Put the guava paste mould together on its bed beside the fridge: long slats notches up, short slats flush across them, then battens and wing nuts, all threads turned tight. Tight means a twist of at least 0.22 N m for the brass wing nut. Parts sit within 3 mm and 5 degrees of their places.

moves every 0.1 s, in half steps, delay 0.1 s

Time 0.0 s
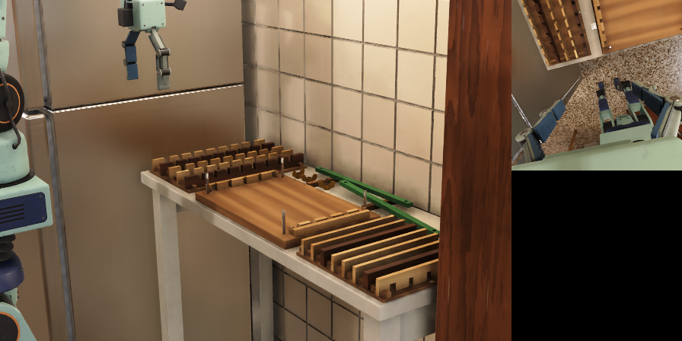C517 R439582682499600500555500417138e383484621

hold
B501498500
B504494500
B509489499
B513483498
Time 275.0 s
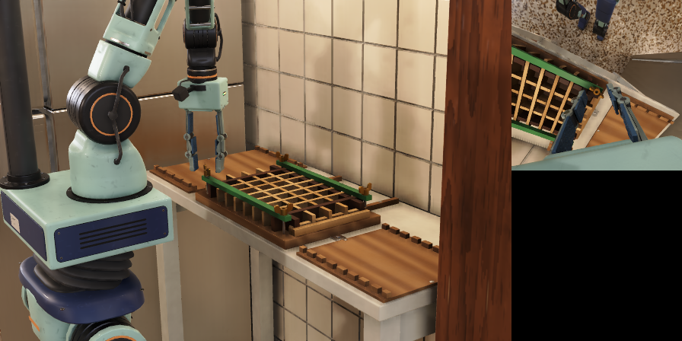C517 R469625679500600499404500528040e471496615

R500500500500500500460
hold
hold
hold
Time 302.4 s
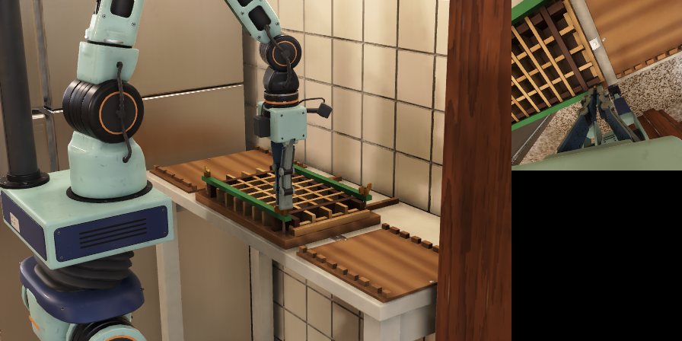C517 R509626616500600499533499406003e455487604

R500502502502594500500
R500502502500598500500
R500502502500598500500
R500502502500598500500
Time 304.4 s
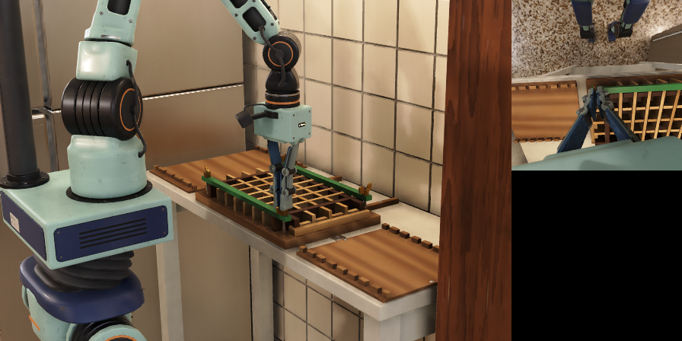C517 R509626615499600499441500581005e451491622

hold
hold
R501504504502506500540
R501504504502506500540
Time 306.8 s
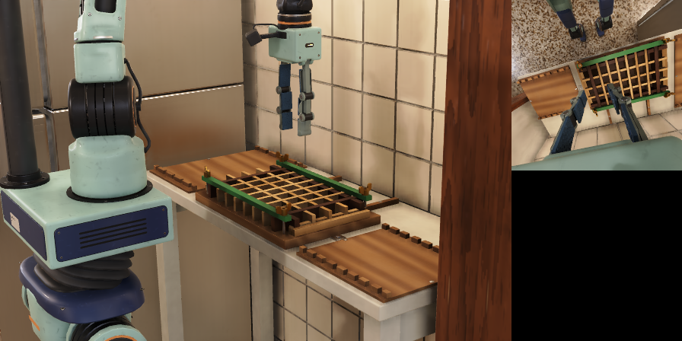C517 R516592633499600500447500585050e439487613

hold
hold
hold
hold
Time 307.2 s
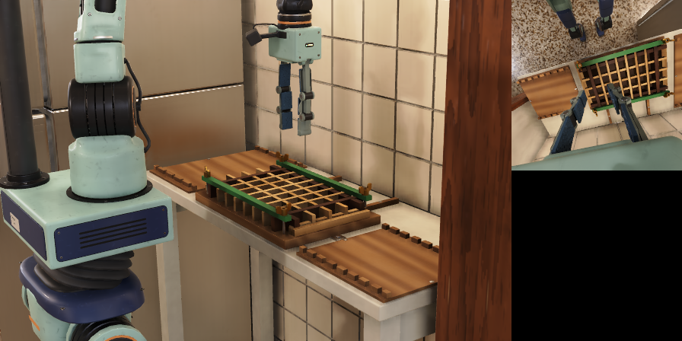C517 R516592634499600500447500585050e439487613

hold
hold
hold
hold
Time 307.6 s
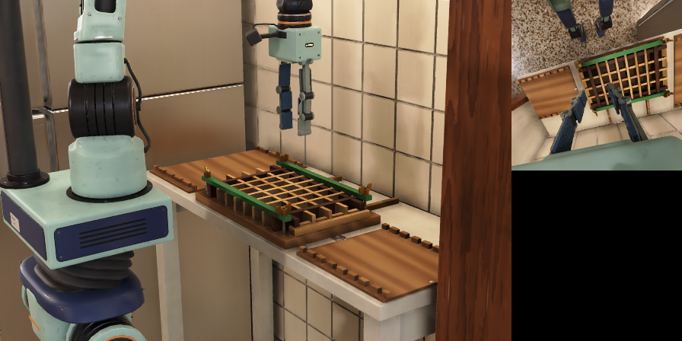C517 R516592634499600500447500585050e439487613

done
